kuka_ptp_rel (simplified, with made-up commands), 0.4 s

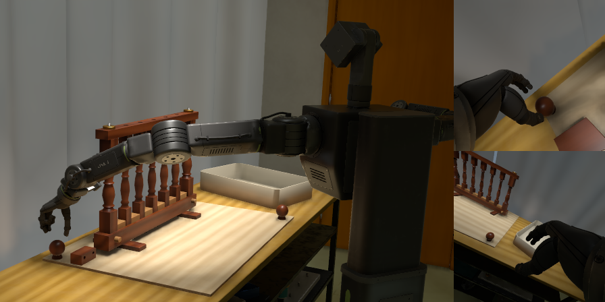R joints 92 84 -91 93 135 -56 -38, 493 -359 274, -1 40 -92, 78 58 25, 50, tips 12 8 105, 20 70 105, 5 70 105, -8 34 55, -18 33 50. L joints 90 83 -125 52 109 -26 7, 415 745 91, 0 0 -100, -77 -64 0, 53, tips 12 -7 104, 20 -72 105, 5 -72 105, -8 -34 55, -18 -33 50. Torso joints 745. Base. Camera -1270 1051 658, 88 -44 -19, -44 -90 4

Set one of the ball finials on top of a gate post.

R: GRIP(50.2)
L: PTP_REL {A1 -2.18, A2 0.03, A3 2.51, A4 -0.10, A5 -0.56, A6 -0.08, A7 0.14}
L: GRIP(53.2)
